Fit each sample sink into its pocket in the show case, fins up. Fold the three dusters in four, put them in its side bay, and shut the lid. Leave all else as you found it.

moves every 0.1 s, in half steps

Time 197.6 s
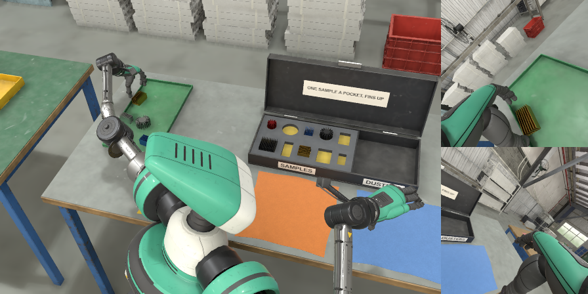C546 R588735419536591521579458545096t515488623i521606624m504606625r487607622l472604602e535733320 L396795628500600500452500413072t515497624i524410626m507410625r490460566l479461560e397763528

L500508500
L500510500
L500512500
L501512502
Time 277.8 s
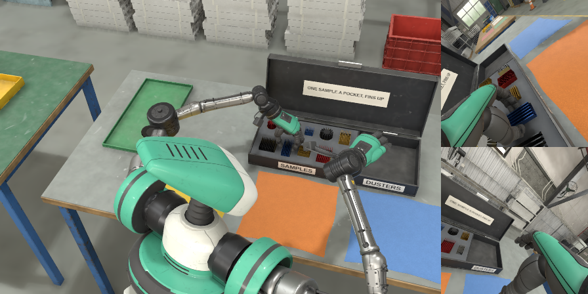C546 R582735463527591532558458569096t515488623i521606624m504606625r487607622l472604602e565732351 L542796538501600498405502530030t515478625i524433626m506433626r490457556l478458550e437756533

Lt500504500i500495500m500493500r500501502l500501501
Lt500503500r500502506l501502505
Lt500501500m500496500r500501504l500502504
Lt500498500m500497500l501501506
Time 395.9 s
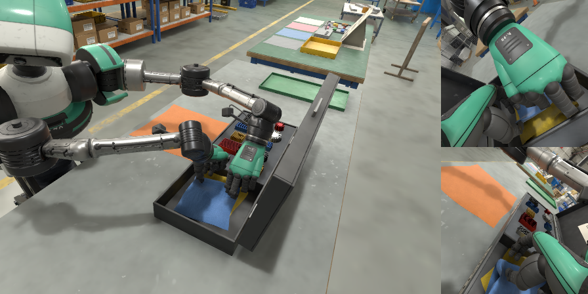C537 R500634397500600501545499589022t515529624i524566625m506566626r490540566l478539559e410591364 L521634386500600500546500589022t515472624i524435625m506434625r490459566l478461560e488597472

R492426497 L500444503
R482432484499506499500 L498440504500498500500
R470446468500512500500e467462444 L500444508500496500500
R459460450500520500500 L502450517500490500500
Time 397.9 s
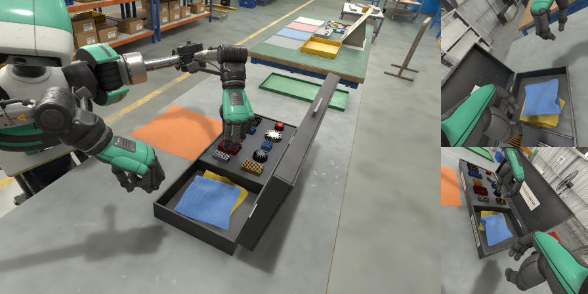C537 R465607355500600500598500519022t515529624i524566625m506566626r490540566l478539559e360566327 L513608402500600499480501598022t515472624i524435625m506434625r490459566l478461560e482588500

R478490474499524501500 L484492509500482500500
R485494481499518501500 L488494505500486500500
R491496487500512500500 L493496504501492501500
R495498491 L497498503501496501500
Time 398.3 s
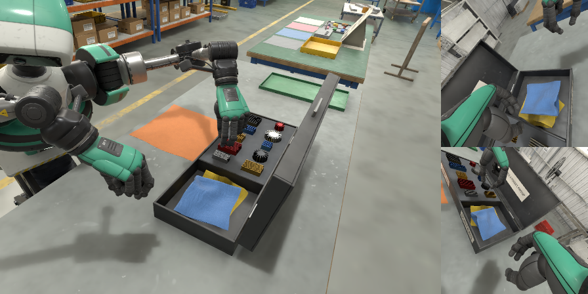C537 R462606350500600500600500505022t515529624i524566625m506566626r490540566l478539559e356565327 L510606403499600499470500595022t515472624i524435625m506434625r490459566l478461560e481588502

R497498497
hold
hold
hold
B497503501
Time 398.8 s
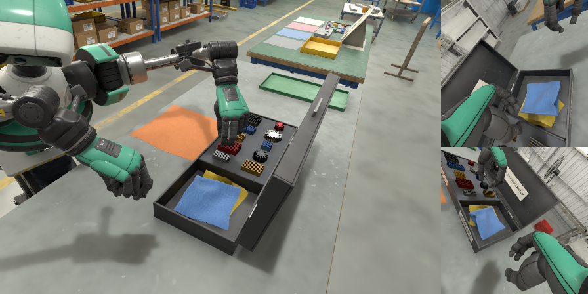C537 R461606350500600500600500505022t515529624i524566625m506566626r490540566l478539559e355565327 L510606404499600500469500595022t515472624i524435625m506434625r490459566l478461560e481588502

B493508504
B488513507
B482518510
B477523512
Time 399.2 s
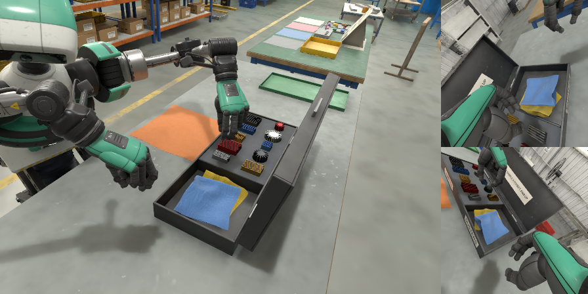C537 R463606358500600500600500507022t515529624i524566625m506566626r490540566l478539559e357565334 L511606413499600500467500594022t515472624i524435625m506434625r490459566l478461560e480588511

B474528514
B470531516
B467534518
B464537519
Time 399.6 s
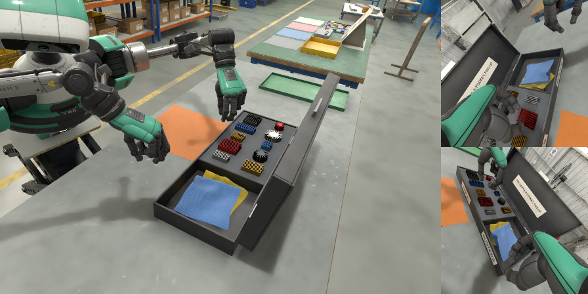C537 R466606382500600500599500512022t515529624i524566625m506566626r490540566l478539559e362565352 L511607439499600500463500593022t515472624i524435625m506434625r490459566l478461560e476588535

B462539520
B460541521
B460541522
B460541521
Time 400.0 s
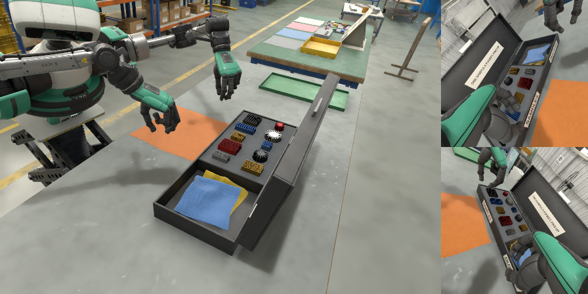C537 R468606413500600500598500518022t515529624i524566625m506566626r490540566l478539559e366565377 L510606473499600500457500590022t515472624i524435625m506434625r490459566l478461560e468588567

B461540521
B463539520
B465536519
B467533517
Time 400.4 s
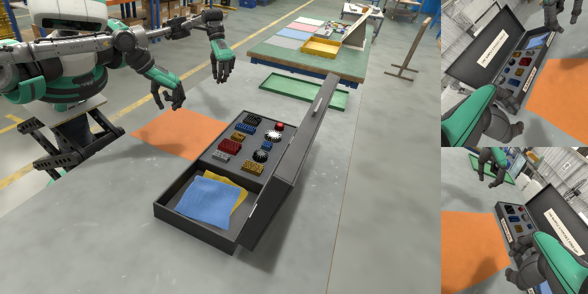C537 R469606443500600499597500524022t515529624i524566625m506566626r490540566l478539559e369565401 L506606505499600499452500588022t515472624i524435625m506434625r490459566l478461560e459588596

B471530516
B475526514
L500500497 B479522511
B484517509
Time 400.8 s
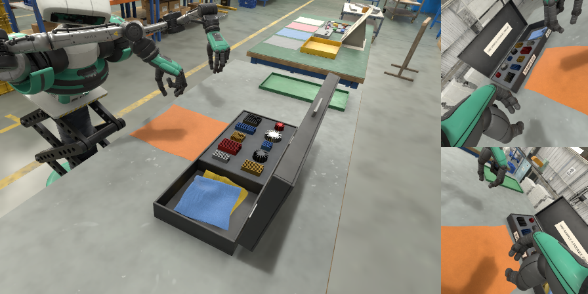C537 R468606464500600499596500528022t515529624i524566625m506566626r490540566l478539559e370565417 L503606528499600499448500585022t515472624i524435625m506434625r490459566l478461560e452588617

B489512506
B494506503
hold
hold
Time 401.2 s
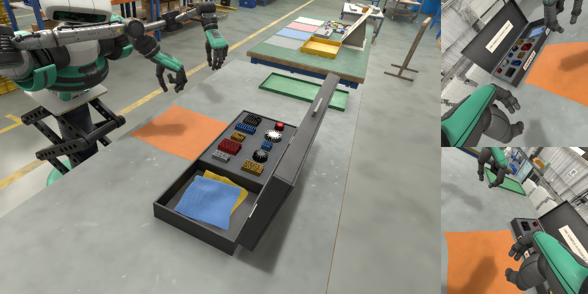C537 R467606470500600499596500529022t515529624i524566625m506566626r490540566l478539559e370565422 L502606534500600499447500585022t515472624i524435625m506434625r490459566l478461560e450588622

hold
hold
hold
hold
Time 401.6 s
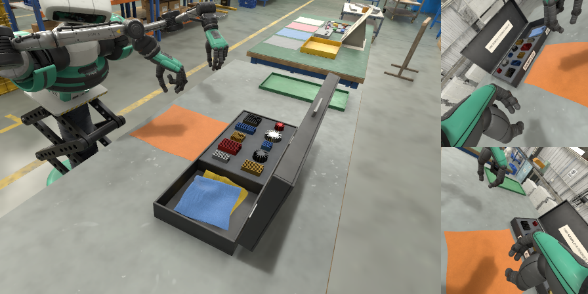C537 R467606469500600500596500529022t515529624i524566625m506566626r490540566l478539559e370565422 L502606533499600500447500585022t515472624i524435625m506434625r490459566l478461560e450588622

hold
hold
R499506493500506500500t500494500i500506500m500506499 L496506490500496500500t500506500i500494500m500494500
R496514487500512500500t500490500i500510500m500510499 L492514477500490500500t500510500i500490500m500490500
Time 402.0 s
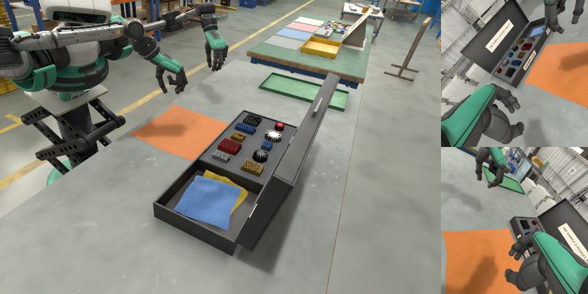C537 R467607469500600500597500526028t515525624i524569625m506569625r490540566l478539559e370565422 L501607532499600499445500584029t515475624i524431625m506431625r490459566l478461560e450588622

R495522477500520500500i500508500 L488524464500484500500
R494528470500526500500m500504500 L486530456500480500500
R494532467500530500500 L483532453501478499500
R494530470500530500500 L482532451501478499500
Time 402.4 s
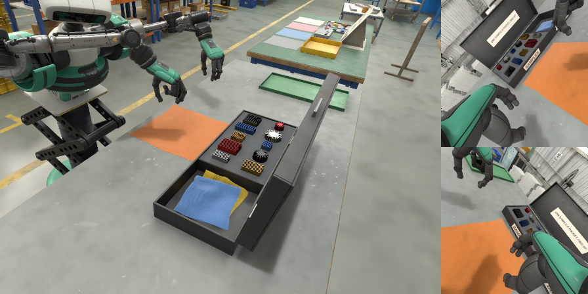C537 R466612463500600500600500509041t515519624i524575625m506575625r490540566l478539559e367565420 L499613524499600500435500576042t515481624i524425625m506425625r490459566l478461560e453588618

R494530470500528500500e487494498 L483532450500478500500
R494532467500528500500 L485532451500478500500
R494532467500528500500 L485532451500480500500e518494464
R493532469500528500500 L485532451499480499500e517492462
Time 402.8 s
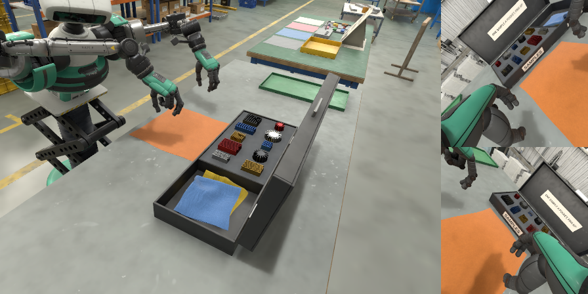C537 R465620455500600500599500485041t515519624i524575625m506575625r490540566l478539559e365565419 L495621512499600500422499563042t515482624i524425625m506425625r490459566l478461560e457587610

R494530470500530500500 L485530451500478497500e519494455
R494530470500530500500 L483532453501478499500e519496453
R493532469499528501500 L483534456500480500500
R494534470499526501500 L487538460500482500500
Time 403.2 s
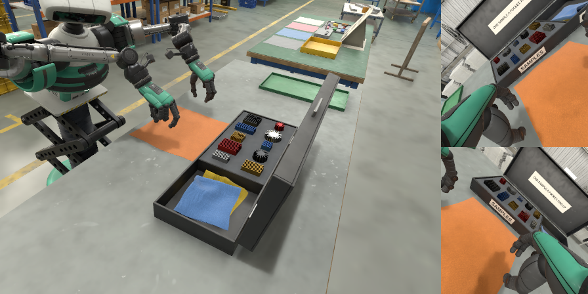C537 R463627449500600500593501464041t515519624i524575625m506575625r490540566l478539559e364565419 L491628502500600500414500550042t515482624i524425625m506425625r490459566l478461560e461586601

R495542474500522500500 L491544470500488500500
R496550481500518500500 L495550483500492500500
R499554490e514510500 L496548493
R499554499500504500500 L499544499
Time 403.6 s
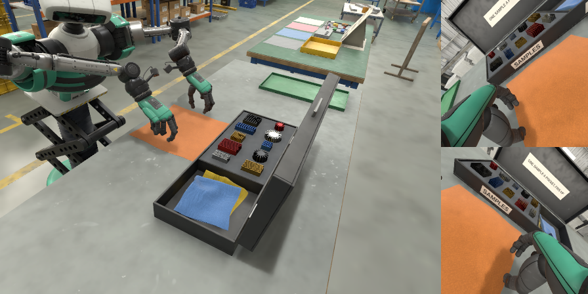C537 R463638445499600500589501455041t515519624i524575625m506575625r490540566l478539559e366568419 L490639498500600500411499546042t515482624i524425625m506424625r490459566l478461560e462589595

R499544501 L499534501
R499532501 L499526501
R500514500
hold
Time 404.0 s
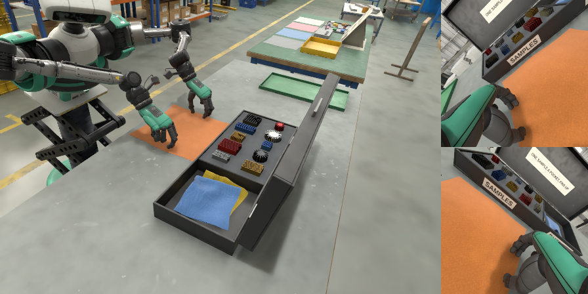C537 R463644445499600500589501454041t515519624i524575625m506575625r490540566l478539559e368570418 L490643498499600500411499546042t515482624i524425625m506424625r490459566l478461560e463591595

R500498500
hold
L500500500
hold
hold
R500498500 L501500501
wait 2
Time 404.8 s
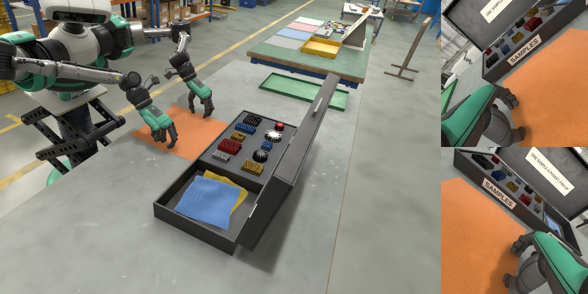C537 R463644445500600500589501454041t515519624i524575625m506575625r490540566l478539559e368570418 L491643498499600500411499546042t515482624i524425625m506424625r490459566l478461560e463591595

R500500500
hold
L500500500
R500504500 L500504500
R500506500 L500506500
R500508500 L499508499
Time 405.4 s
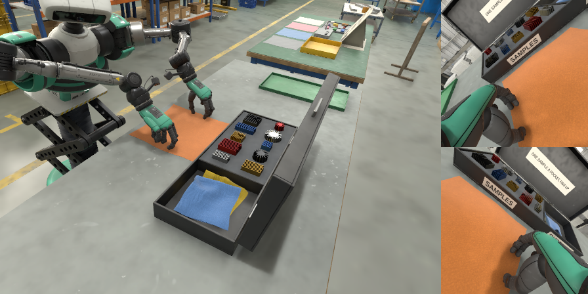C537 R463645445500600500589500454041t515519624i524575625m506575625r490540566l478539559e368570418 L491644498500600500411500546042t515482624i523425625m506425625r490459566l478461560e463592595

R500508500 L497508500
R500508500 L499508501
R500510500
hold
Rt500500501m500501501 L500510500
Li501500500
Rt500499501
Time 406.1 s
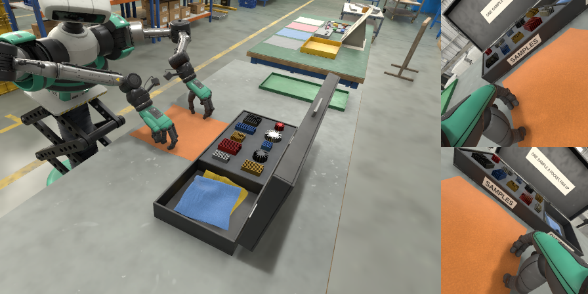C537 R463645445500600500589500454041t515519625i524575625m506575625r490540566l478539559e369571418 L491644498500600500411500546042t515481624i524425625m507425625r490459566l478461560e463592595

hold
R499510499
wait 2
Rt500505500i500495500m500495500 Lt500496500i500504500m500505500
R500508500
Rt500506500i500495500m500495500 L500508500t500496500i500504500m500505500
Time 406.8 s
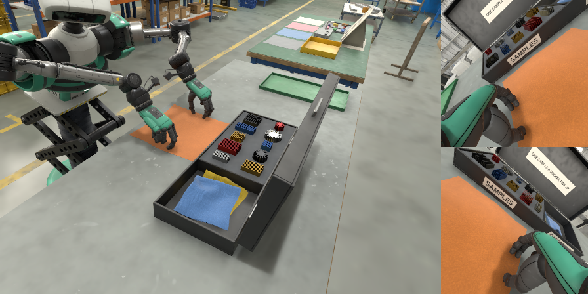C537 R463645445500600500589501454036t515520625i524571625m506571625r490540566l478539559e369571418 L491644498500600500411500546037t515480624i524427625m507428625r490459566l478461560e463592595

Rt500506500i500495500m500495500 Lt500496500i500504500m500505500
Rt500506500i500495500m500495500 Li500504500
Rt500506500i500495500m500495500 Lt500496500i500504500m500505500
Rt501507500i500495500m500495500 Lt500496500i500504500m500505500
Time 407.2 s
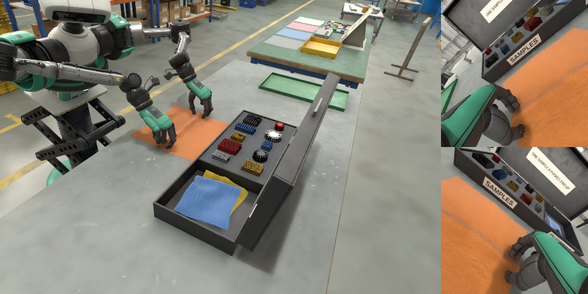C537 R463645445500600501589501454025t514525625i524565625m506566625r490540566l478539559e369571418 L491644498500600500411500546029t515477624i524432625m507434625r490459566l478461560e463592595

Rt501507500i500495500m500495500 L500510500t500496500i500504500m500505500
Rt500506500i500495500m500495500 Lt500496500i500504500m500505500
Rt500507499i500495500m500495500 Lt500495500i500504500m500505500
Rt500507499i500495500m500495500 Li500504500m500505500
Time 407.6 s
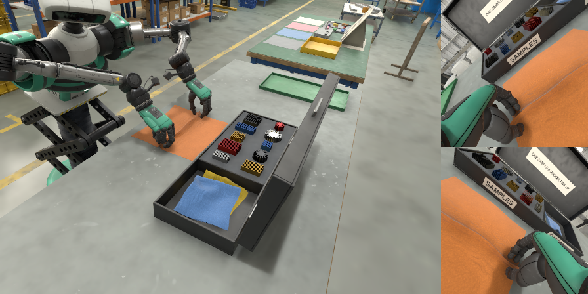C537 R463645445500600500589500454012t515532625i524559626m506559626r490540566l478539559e369571418 L490644498500600500411500546020t514474624i524437625m507440625r490459566l478461560e463592595

Rt500506500i500494500m500495500 L501508501t501495500i500504500m500505500
R499510499t500504500i500494500m500495500 Lt501494500i500503500m500505500
R499510499t500505500i500494500m500495500 Li500504500m500505500
R499510499500500503500t500505500i500494499m500495500 Lt500494500m500505500
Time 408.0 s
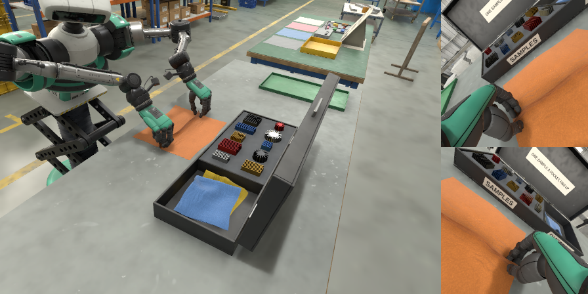C537 R463645445500600500589500454000t515538625i524552626m506553626r490540566l478539559e368571418 L490644499500600500411500546010t515469625i524442625m507446625r490459566l478461560e463592595

Rt500506500i500494499m500494500 Lt500494500i500504501m499505500
Rt500503499i499496499m500496499 L501510499t500494500i500504501m499505500
Rt501517494i496491497m499493496r500500499l501500499 Lt500493500i500505500m500504500
R499510499t503530487i494485494m499487492r500500497l501500497 L500510500t500492499i500506499
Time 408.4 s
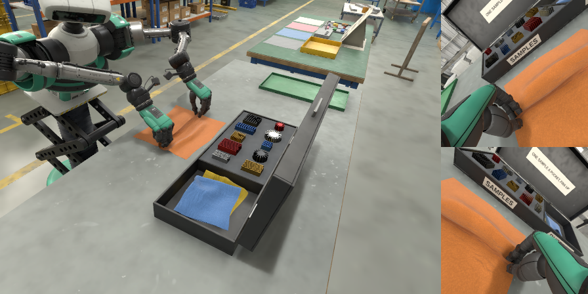C537 R463645445499600500589501454000t515538625i524551626m506551626r490540566l479539559e369571418 L490644498500600500411500546001t515465625i524447626m506451626r490459566l478461560e463592595

Rt504539481i493481491m498483490 Lt500494499i500506499
Rt505537481i495480490r500500497l501500497 L503510500t501489497i499504499m499504498
R500510497r500500497 Lt502476491i497509496m498510494r500500498l501500498
Ri493481491r500500497l500500498 L501508501t504464484i495514493m498516491r500500497
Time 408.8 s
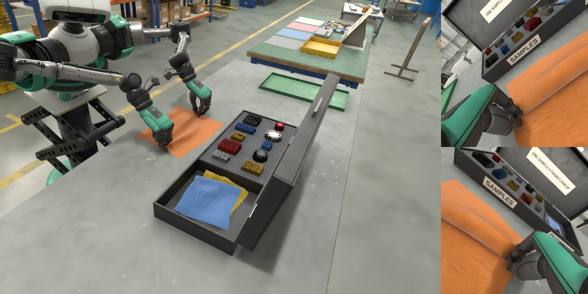C537 R463645445499600500589501454000t517540625i526550626m506549625r490540562l479539555e369571418 L490644498500600500411500546000t515464626i523451625m505452625r490459566l478461559e463592595

Rr500500497l500500498 L501508501t505461480i495515492m499517489r500500497l501500497
Rr500500497l500500498 Lt505462481m500515490r500500497
Rl500501498 Li498516492r500500497l501500498
Rr499501498 Li495516492r500500497l501499498
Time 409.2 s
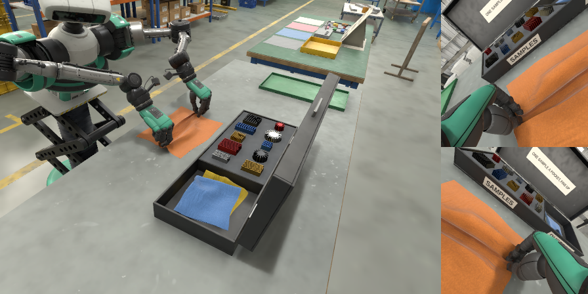C537 R463645445499600500589501454000t516540625i525551626m506549625r491540558l479540553e369571418 L490644498500600500411500546000t516461625i525450625m506454625r490459562l479461556e463592595

Rl500501499 Lr500500497l500500498
Rr500501499l500501499 Li496517492l500500498
Rr500502499 Lr500499497l500500498
Rl500501499 Ll500499498
